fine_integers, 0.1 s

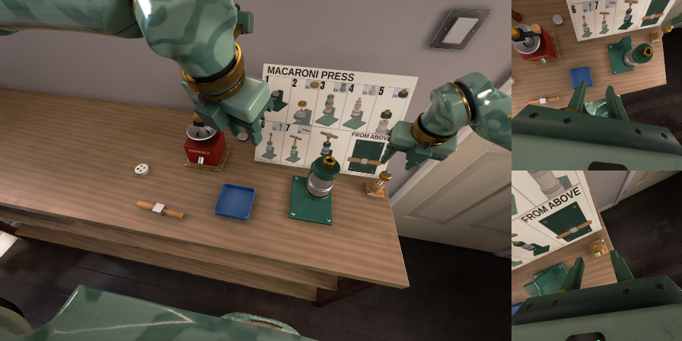R 545 -276 980, 23 -6 -97, -19 -98 2, 48. L 401 84 1141, 32 -15 -94, -41 -91 0, 35. Base. Camera 135 14 1382, 61 12 -78, 19 -98 0
54531,-27580,98018,30676,-2896,3619,4811,40060,8412,114129,29460,-6384,5387,3453,0,0,0

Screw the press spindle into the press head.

54593,-27592,97907,30716,-2901,3536,4811,40049,8414,114135,29460,-6385,5388,3453,-2,4,0
